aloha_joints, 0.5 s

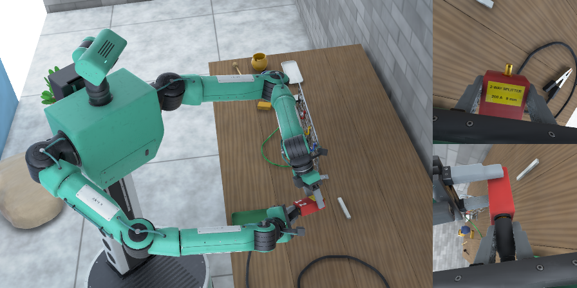R joints 72 -8 -82 45 -46 54 -17, 631 294 153, -26 88 -41, 55 -22 -80, 23. L joints 64 63 -65 104 -117 73 113, 649 387 151, 43 -1 -90, 86 -28 42, 60. Torso joints 642. Camera 1469 -599 1562, -60 45 -66, 66 75 -10
[1.111, 1.100, -1.134, 1.812, -2.036, 1.277, 1.971, 0.54, 1.259, -0.142, -1.439, 0.793, -0.798, 0.944, -0.296, 0.21, 0.642]

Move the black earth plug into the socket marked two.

[1.064, 1.142, -1.118, 1.856, -2.084, 1.162, 2.019, 0.45, 1.207, -0.180, -1.368, 0.683, -0.698, 1.047, -0.269, 0.00, 0.642]
